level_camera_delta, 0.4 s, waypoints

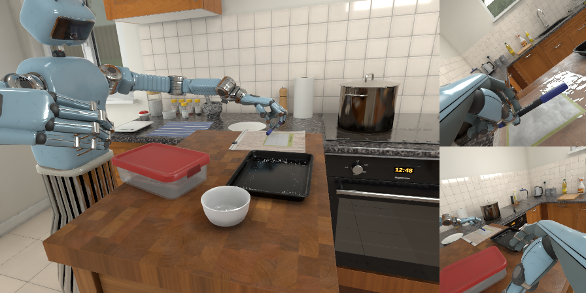R -275 110 439, -19 65 74, 97 0 25, 108, tips 16 23 126, 25 155 127, 7 155 127, -11 156 122, -28 156 103. L 191 286 1039, 17 98 -9, -93 19 31, 6, tips 18 -88 123, 28 -110 128, 7 -113 128, -9 -63 73, -20 -60 67. Camera 339, -2 33 94, 100 6 0

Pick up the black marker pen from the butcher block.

R500500500i500500500m500500500r500500500 L500496500500500500494t501498499i500502499m500501500r500500499l501500500
